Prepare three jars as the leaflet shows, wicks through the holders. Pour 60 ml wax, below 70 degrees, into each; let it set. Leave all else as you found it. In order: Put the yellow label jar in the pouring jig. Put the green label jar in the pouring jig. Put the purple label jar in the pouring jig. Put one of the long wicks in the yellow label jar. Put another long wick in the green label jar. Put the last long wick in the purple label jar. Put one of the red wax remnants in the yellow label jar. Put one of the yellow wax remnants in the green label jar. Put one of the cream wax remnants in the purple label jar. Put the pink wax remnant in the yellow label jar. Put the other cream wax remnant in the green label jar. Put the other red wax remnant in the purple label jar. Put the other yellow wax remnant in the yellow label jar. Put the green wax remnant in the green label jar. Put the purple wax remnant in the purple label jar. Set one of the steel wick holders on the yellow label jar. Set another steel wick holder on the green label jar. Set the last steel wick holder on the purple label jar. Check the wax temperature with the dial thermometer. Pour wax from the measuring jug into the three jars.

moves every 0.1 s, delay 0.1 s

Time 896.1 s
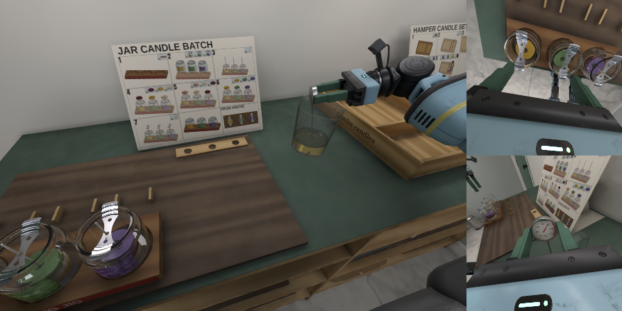C543 R554557372403525509509500600047e620559293 L409555275500600500596500527108e364529218 E484542

hold
hold
hold
hold
hold
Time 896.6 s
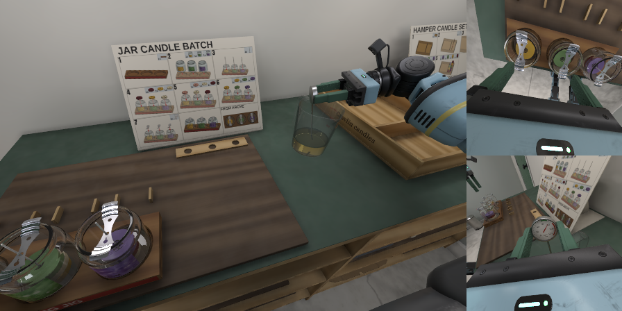C543 R554557372403525509509500600047e620559293 L409555275500600500596500527108e364529218 E484542

hold
hold
hold
hold
hold
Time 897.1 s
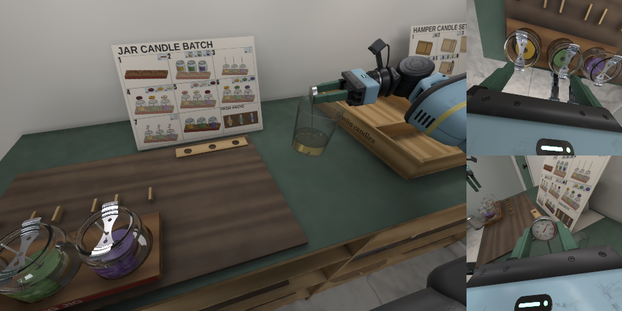C543 R554557372403525509509500600047e620559293 L409555275500600500596500527108e364529218 E484542

hold
hold
hold
hold
hold
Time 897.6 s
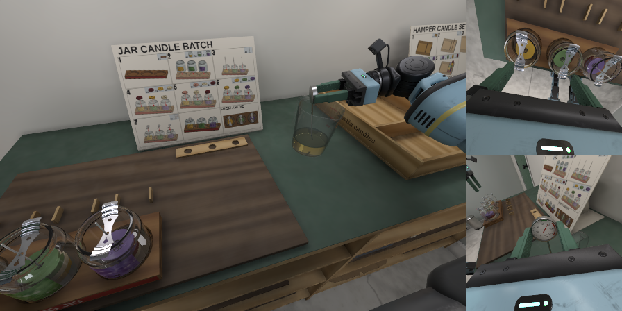C543 R554557372403525509509500600047e620559293 L409555275500600500596500527108e364529218 E484542

hold
hold
hold
hold
hold
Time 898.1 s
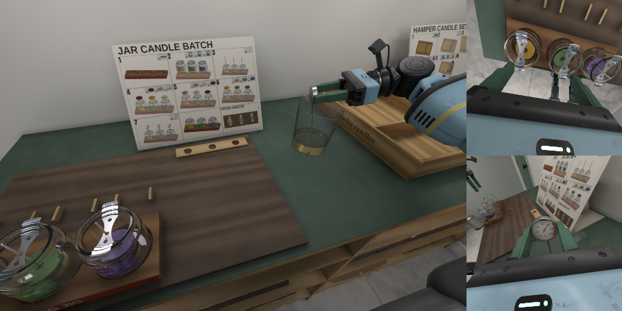C543 R554557372403525509509500600047e620559293 L409555275500600500596500527108e364529218 E484542

hold
hold
hold
hold
hold
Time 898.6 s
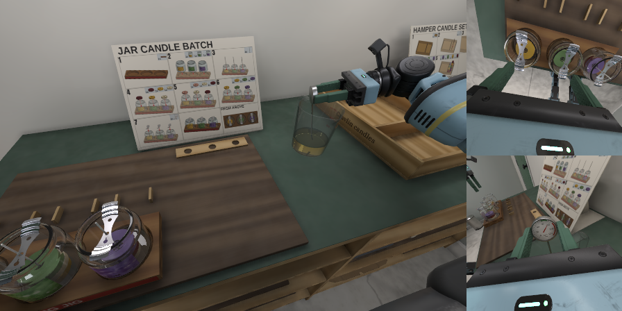C543 R554557372403525509509500600047e620559293 L409555275500600500596500527108e364529218 E484542

hold
hold
hold
hold
hold
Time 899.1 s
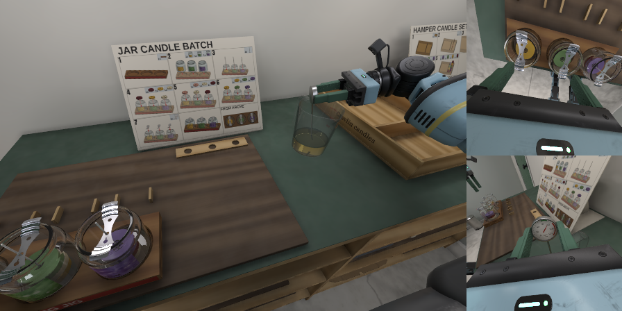C543 R554557372403525509509500600047e620559293 L409555275500600500596500527108e364529218 E484542

hold
hold
hold
hold
hold
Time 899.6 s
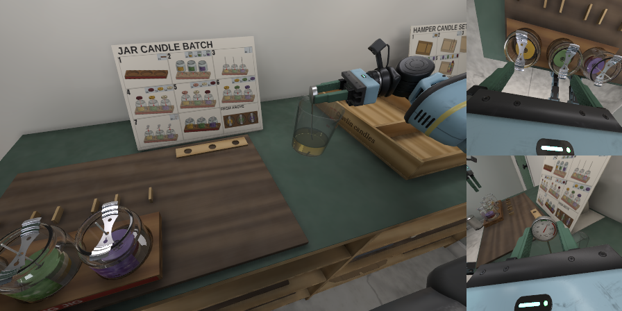C543 R554557372403525509509500600047e620559293 L409555275500600500596500527108e364529218 E484542

hold
hold
hold
hold
hold
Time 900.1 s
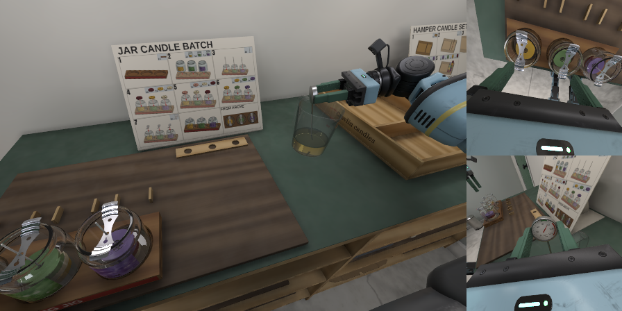C543 R554557372403525509509500600047e620559293 L409555275500600500596500527108e364529218 E484542

hold
hold
hold
hold
hold
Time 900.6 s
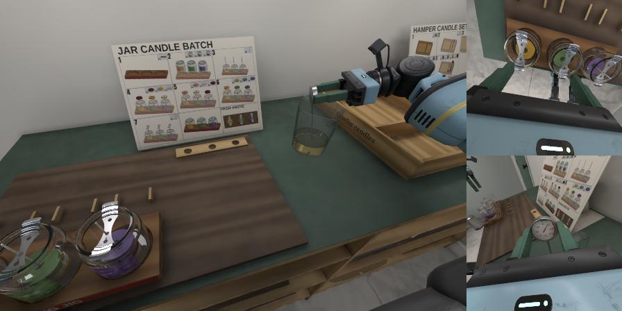C543 R554557372403525509509500600047e620559293 L409555275500600500596500527108e364529218 E484542

hold
hold
hold
hold
hold
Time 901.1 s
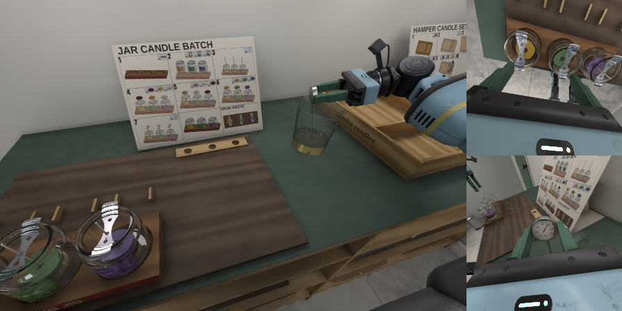C543 R554557372403525509509500600047e620559293 L409555275500600500596500527108e364529218 E484542

hold
hold
hold
hold
hold
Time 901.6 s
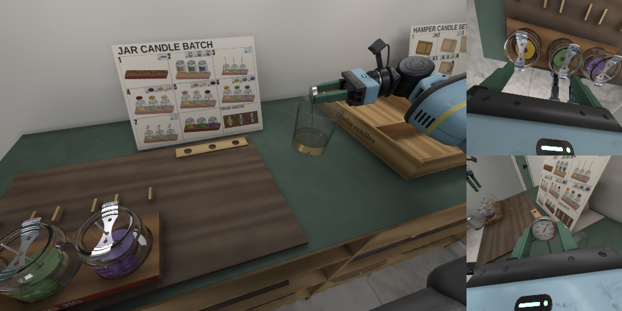C543 R554557372403525509509500600047e620559293 L409555275500600500596500527108e364529218 E484542

hold
hold
hold
hold
hold
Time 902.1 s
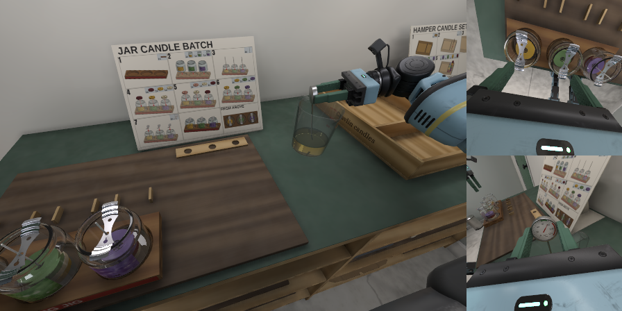C543 R554557372403525509509500600047e620559293 L409555275500600500596500527108e364529218 E484542

hold
hold
hold
hold
hold
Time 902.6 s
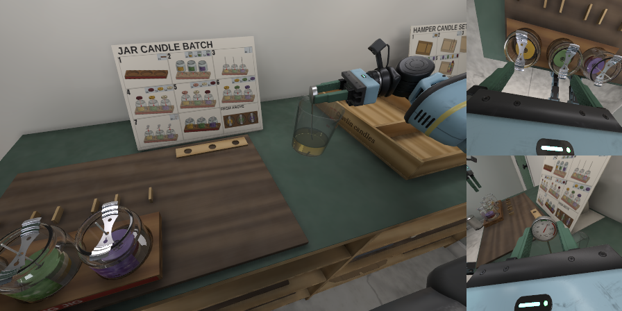C543 R554557372403525509509500600047e620559293 L409555275500600500596500527108e364529218 E484542

hold
hold
hold
hold
hold
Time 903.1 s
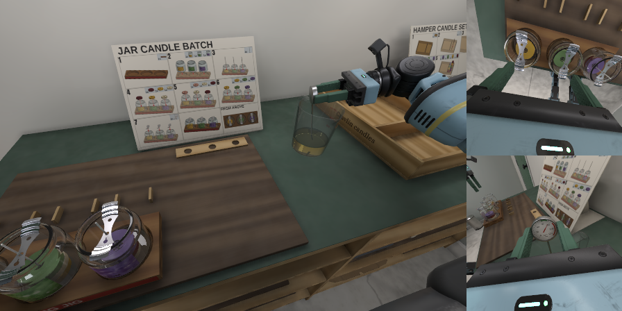C543 R554557372403525509509500600047e620559293 L409555275500600500596500527108e364529218 E484542

hold
hold
hold
hold
hold
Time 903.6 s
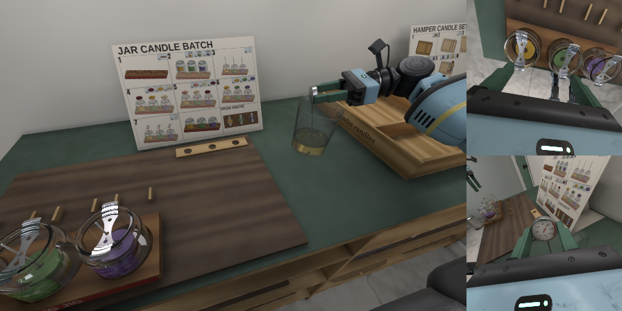C543 R554557372403525509509500600047e620559293 L409555275500600500596500527108e364529218 E484542

hold
hold
hold
hold
hold
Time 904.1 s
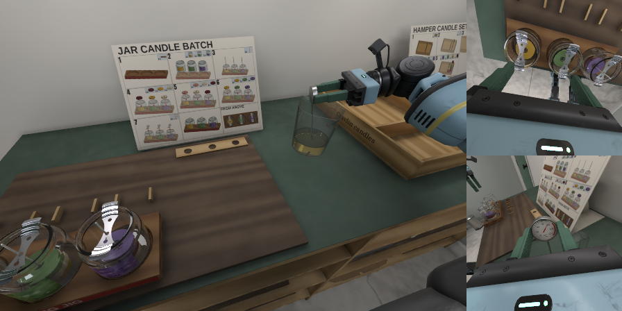C543 R554557372403525509509500600047e620559293 L409555275500600500596500527108e364529218 E484542

hold
hold
hold
hold
hold
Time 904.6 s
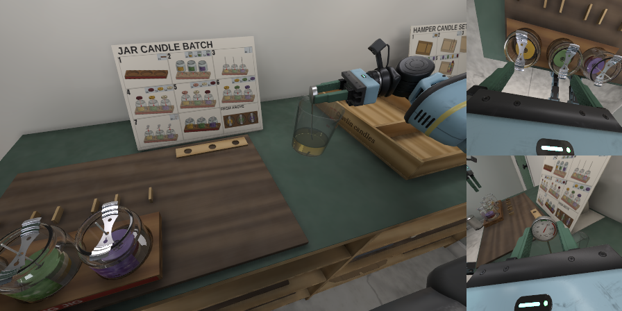C543 R554557372403525509509500600047e620559293 L409555275500600500596500527108e364529218 E484542

hold
hold
hold
hold
hold
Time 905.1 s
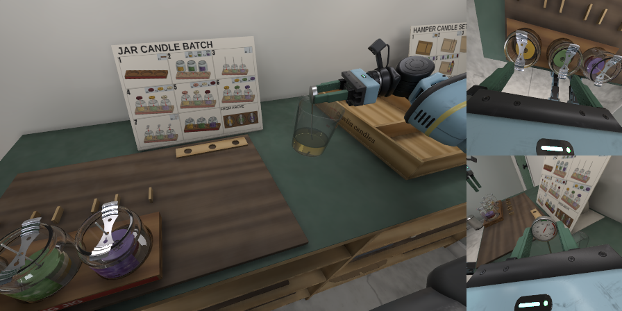C543 R554557372403525509509500600047e620559293 L409555275500600500596500527108e364529218 E484542

hold
hold
hold
hold
hold
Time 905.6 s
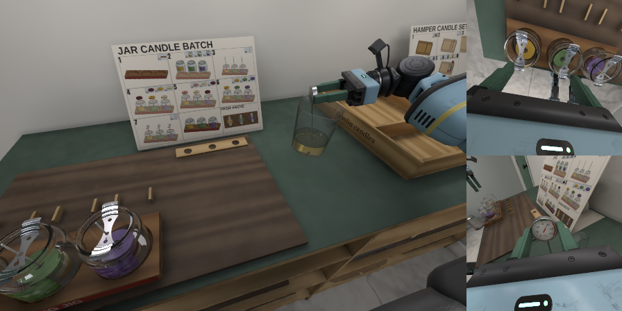C543 R554557372403525509509500600047e620559293 L409555275500600500596500527108e364529218 E484542

hold
hold
hold
hold
hold
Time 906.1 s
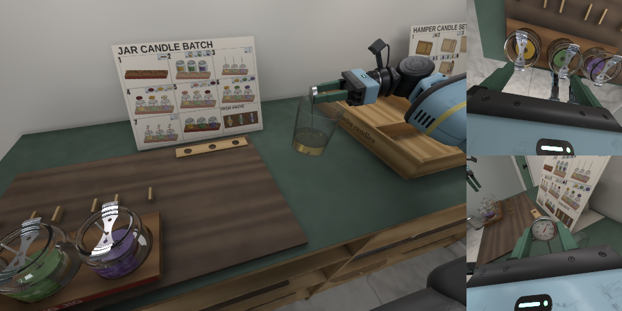C543 R554557372403525509509500600047e620559293 L409555275500600500596500527108e364529218 E484542

hold
hold
hold
hold
hold
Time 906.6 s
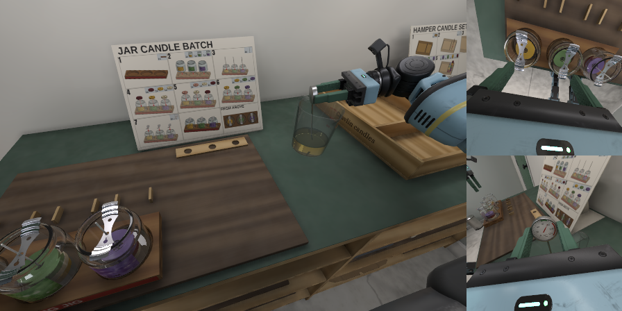C543 R554557372403525509509500600047e620559293 L409555275500600500596500527108e364529218 E484542

hold
hold
hold
hold
hold
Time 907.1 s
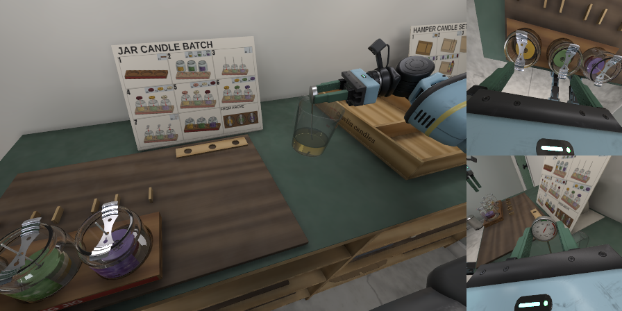C543 R554557372403525509509500600047e620559293 L409555275500600500596500527108e364529218 E484542

hold
hold
hold
hold
hold
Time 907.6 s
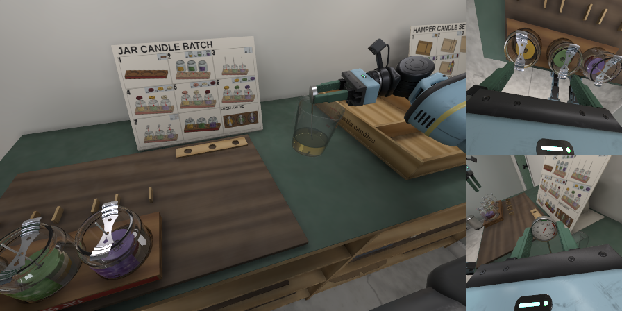C543 R554557372403525509509500600047e620559293 L409555275500600500596500527108e364529218 E484542

hold
hold
hold
hold
hold
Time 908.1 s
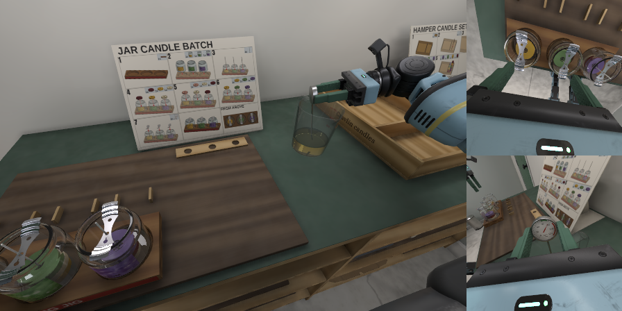C543 R554557372403525509509500600047e620559293 L409555275500600500596500527108e364529218 E484542

hold
hold
hold
hold
hold
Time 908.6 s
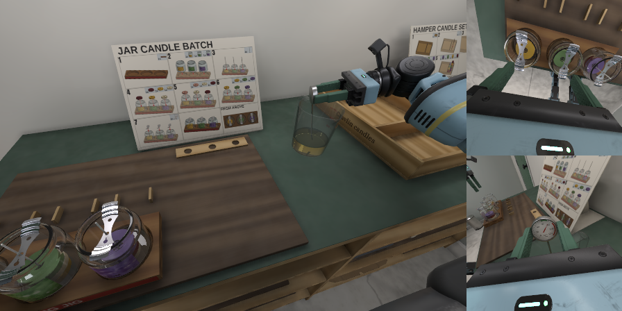C543 R554557372403525509509500600047e620559293 L409555275500600500596500527108e364529218 E484542

hold
hold
hold
hold
hold
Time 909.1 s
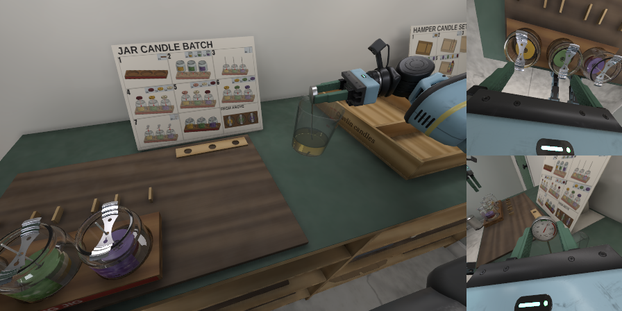C543 R554557372403525509509500600047e620559293 L409555275500600500596500527108e364529218 E484542

hold
hold
hold
hold
hold
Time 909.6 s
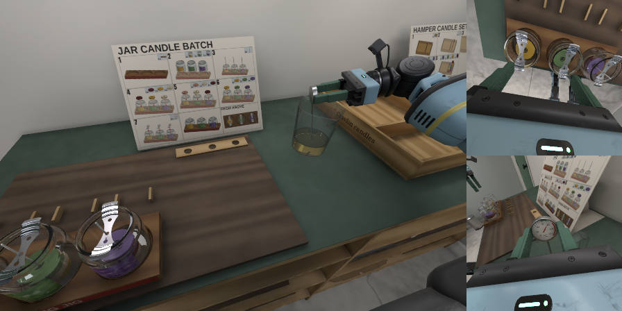C543 R554557372403525509509500600047e620559293 L409555275500600500596500527108e364529218 E484542

hold
hold
hold
hold
hold
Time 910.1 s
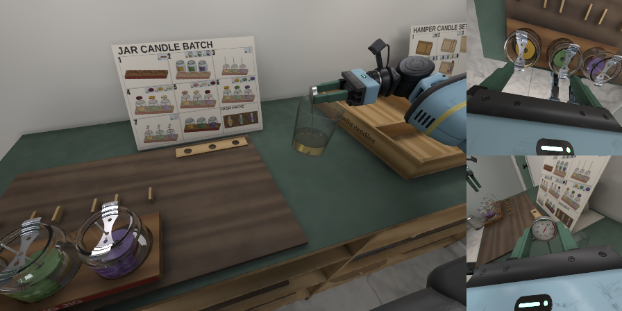C543 R554557372403525509509500600047e620559293 L409555275500600500596500527108e364529218 E484542

hold
hold
hold
hold
hold
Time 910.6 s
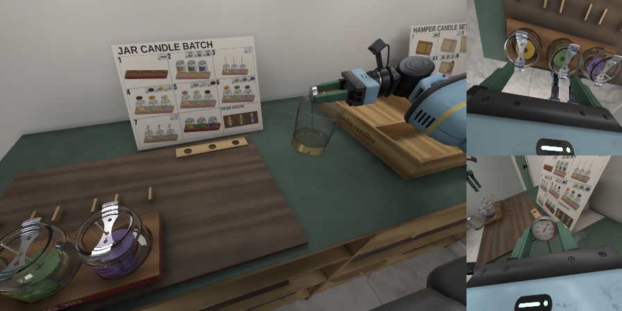C543 R554557372403525509509500600047e620559293 L409555275500600500596500527108e364529218 E484542

hold
hold
hold
hold
hold
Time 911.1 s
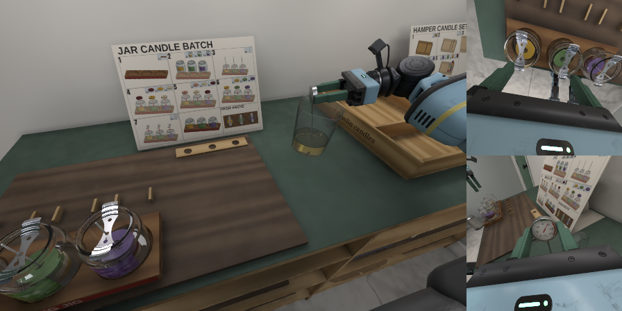C543 R554557372403525509509500600047e620559293 L409555275500600500596500527108e364529218 E484542

hold
hold
hold
hold
hold
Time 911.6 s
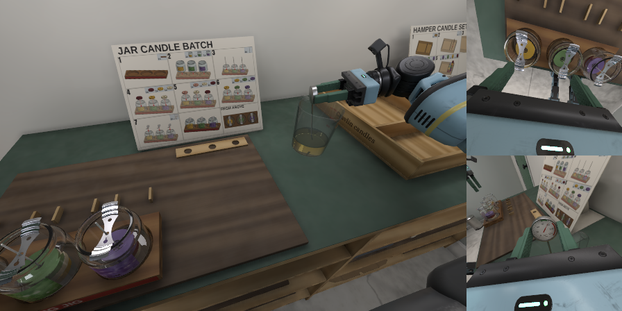C543 R554557372403525509509500600047e620559293 L409555275500600500596500527108e364529218 E484542

hold
hold
hold
hold
hold
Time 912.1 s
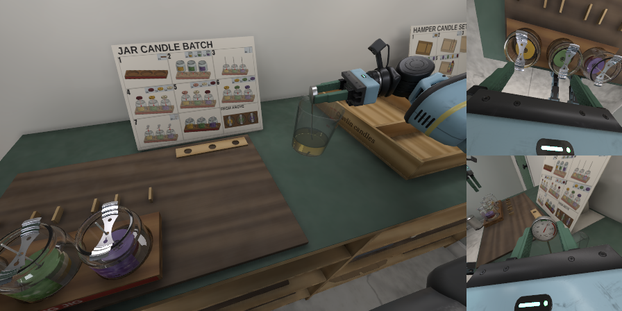C543 R554557372403525509509500600047e620559293 L409555275500600500596500527108e364529218 E484542

hold
hold
hold
hold
hold
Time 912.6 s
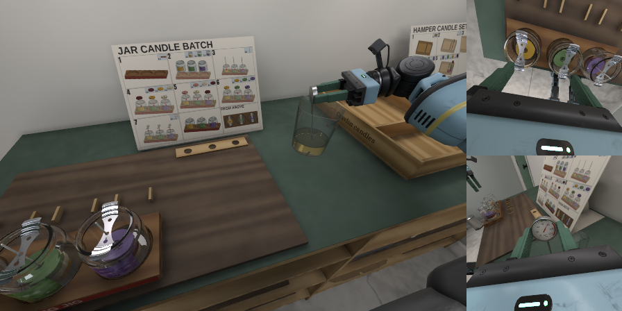C543 R554557372403525509509500600047e620559293 L409555275500600500596500527108e364529218 E484542

hold
hold
hold
hold
hold
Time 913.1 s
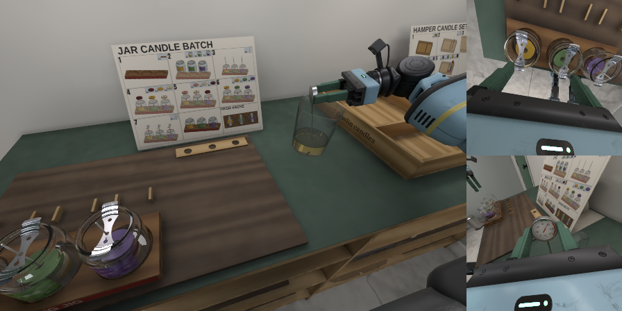C543 R554557372403525509509500600047e620559293 L409555275500600500596500527108e364529218 E484542

hold
hold
hold
hold
hold
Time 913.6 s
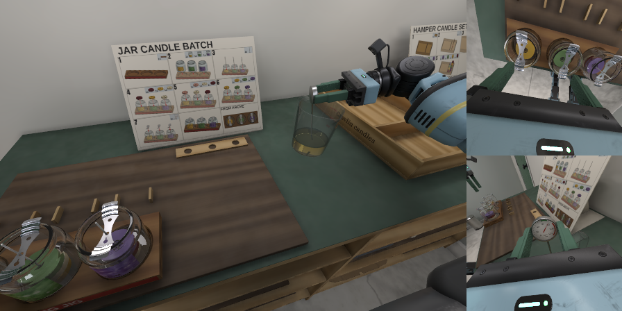C543 R554557372403525509509500600047e620559293 L409555275500600500596500527108e364529218 E484542

hold
hold
hold
hold
hold
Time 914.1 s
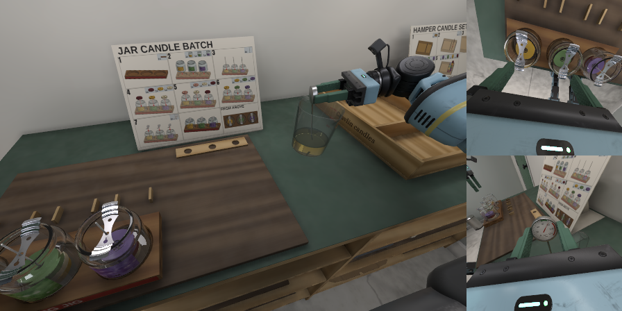C543 R554557372403525509509500600047e620559293 L409555275500600500596500527108e364529218 E484542

hold
hold
hold
hold
hold
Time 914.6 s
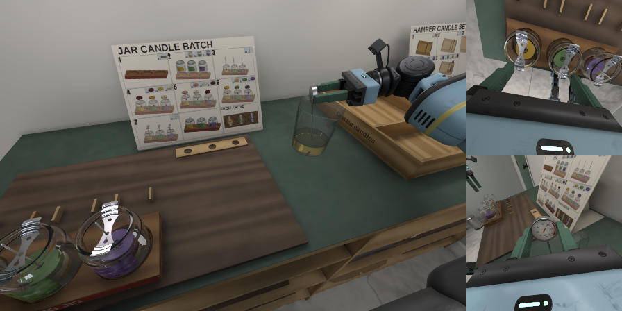C543 R554557372403525509509500600047e620559293 L409555275500600500596500527108e364529218 E484542

hold
hold
hold
hold
hold
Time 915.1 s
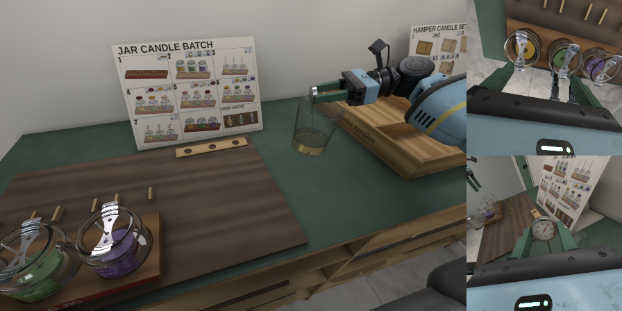C543 R554557372403525509509500600047e620559293 L409555275500600500596500527108e364529218 E484542

hold
hold
hold
hold
hold
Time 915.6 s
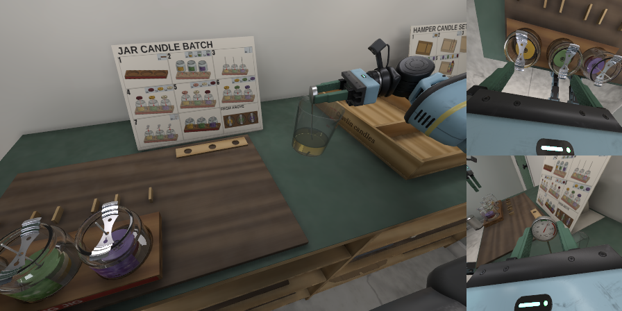C543 R554557372403525509509500600047e620559293 L409555275500600500596500527108e364529218 E484542

hold
hold
hold
hold
hold
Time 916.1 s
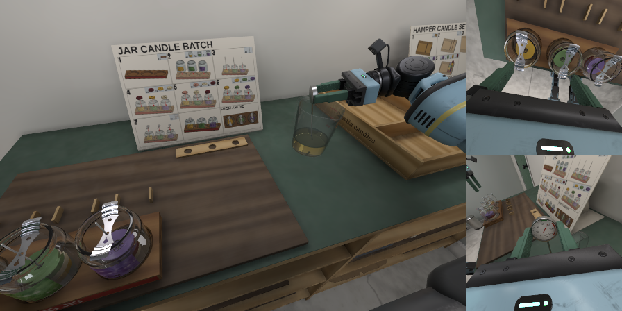C543 R554557372403525509509500600047e620559293 L409555275500600500596500527108e364529218 E484542

hold
hold
hold
hold
hold
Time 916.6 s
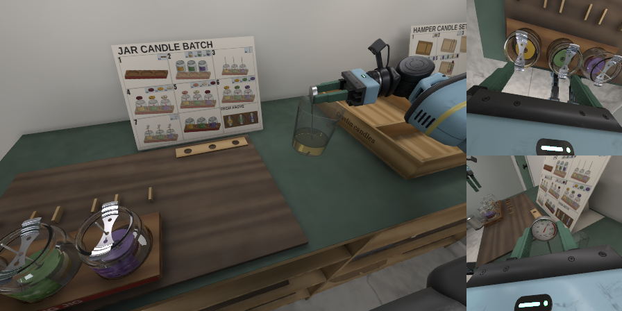C543 R554557372403525509509500600047e620559293 L409555275500600500596500527108e364529218 E484542

hold
hold
hold
hold
hold
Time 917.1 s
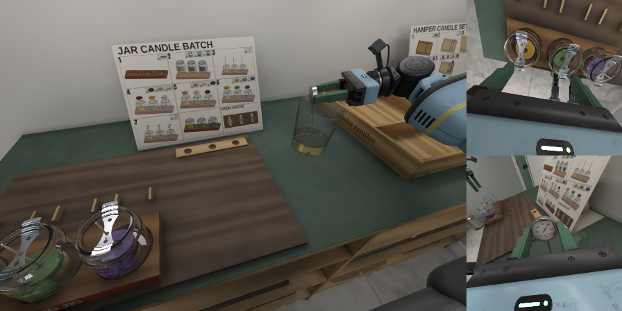C543 R554557372403525509509500600047e620559293 L409555275500600500596500527108e364529218 E484542

hold
hold
hold
hold
hold
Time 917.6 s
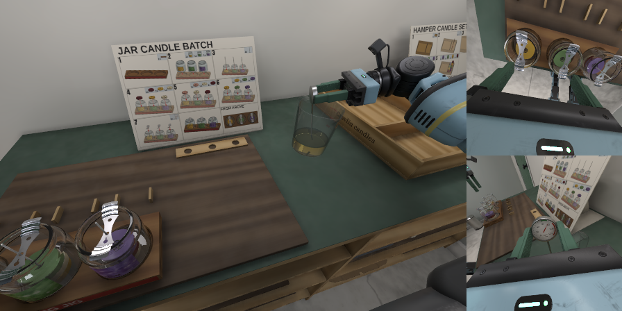C543 R554557372403525509509500600047e620559293 L409555275500600500596500527108e364529218 E484542

hold
hold
hold
hold
hold
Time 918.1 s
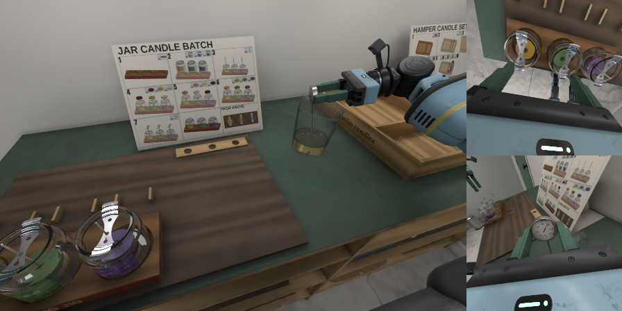C543 R554557372403525509509500600047e620559293 L409555275500600500596500527108e364529218 E484542

hold
hold
hold
hold
hold
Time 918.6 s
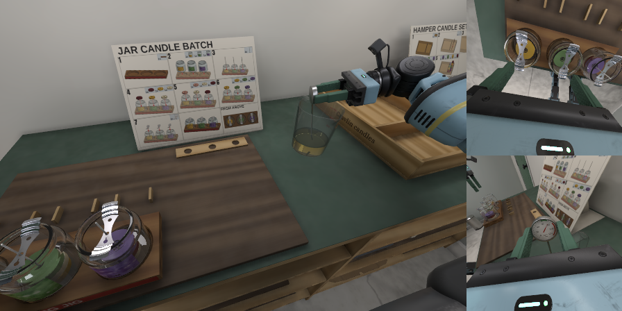C543 R554557372403525509509500600047e620559293 L409555275500600500596500527108e364529218 E484542

hold
hold
hold
hold
hold
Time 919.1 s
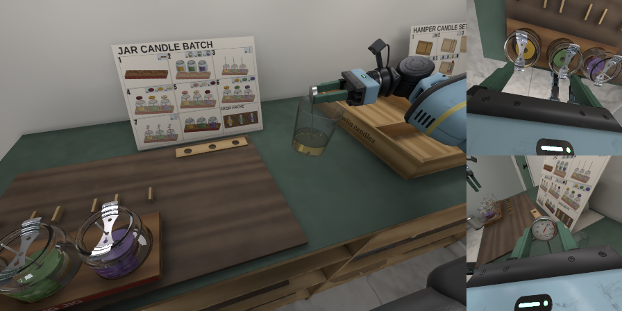C543 R554557372403525509509500600047e620559293 L409555275500600500596500527108e364529218 E484542

hold
hold
hold
hold
hold
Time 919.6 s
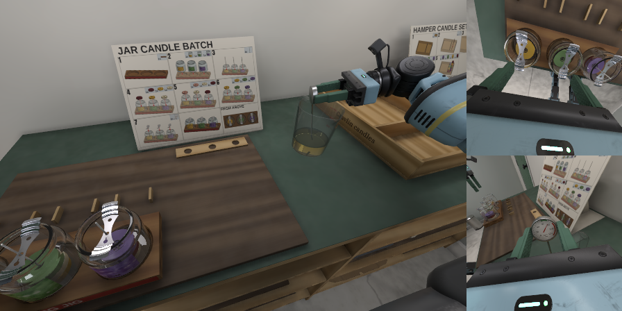C543 R554557372403525509509500600047e620559293 L409555275500600500596500527108e364529218 E484542

hold
hold
hold
hold
hold
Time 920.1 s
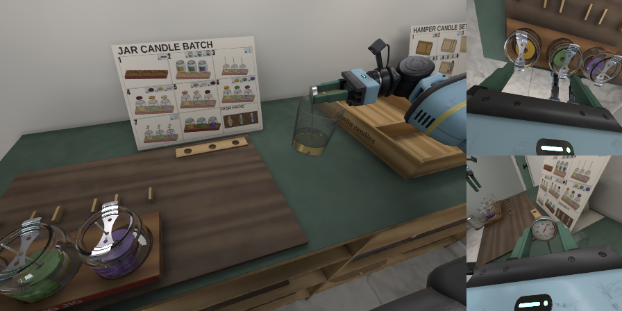C543 R554557372403525509509500600047e620559293 L409555275500600500596500527108e364529218 E484542

hold
hold
hold
hold
hold
